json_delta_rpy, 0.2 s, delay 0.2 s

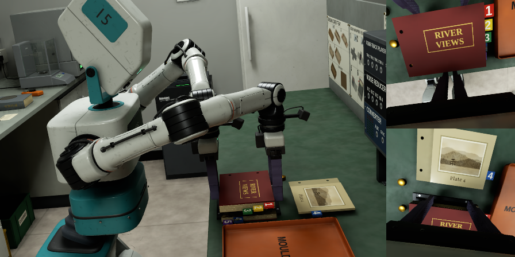R 521 -101 46, -1 0 -100, 1 -100 0, 96. L 357 -103 45, 2 1 -100, 1 -100 -1, 13. Camera 443 -1336 608, -10 95 -29, 99 7 -11

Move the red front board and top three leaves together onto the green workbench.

{"right": {"position": {"x": -0.7, "y": 0.6, "z": 5.7}}, "left": {"position": {"x": -0.7, "y": 0.5, "z": 6.3}}}
